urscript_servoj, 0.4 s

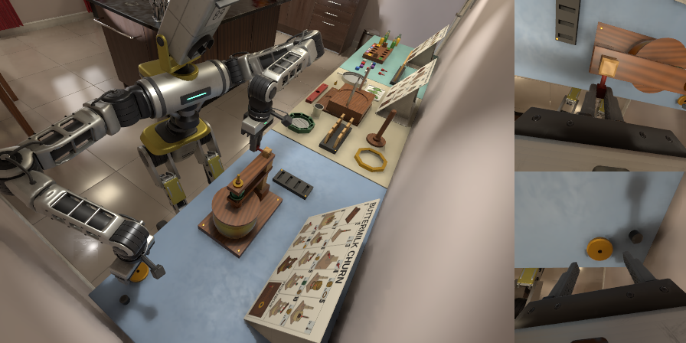R joints 98 71 -111 100 -90 88 1, 380 -403 845, -18 -10 -98, 47 -89 0, 80. L joints 125 26 -103 111 -60 83 92, 350 60 1031, 1 1 -100, 23 -97 -1, 15. Torso joints 357. Base. Camera 749 -394 1581, -42 52 -74, 68 72 12
servoj([1.7090, 1.2458, -1.9424, 1.7513, -1.5695, 1.5330, 0.0135]) # right
rq_move(69) # right
servoj([2.1878, 0.4594, -1.8018, 1.9408, -1.0435, 1.4471, 1.6118]) # left
rq_move(220) # left
set_torso([0.357])
set_base([0.000, 0.000, 0.0000])

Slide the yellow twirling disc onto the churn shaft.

servoj([2.1778, 0.4606, -1.8075, 1.9109, -1.0534, 1.4560, 1.5832]) # left
rq_move(255) # left
set_base([0.000, 0.000, 0.0002])
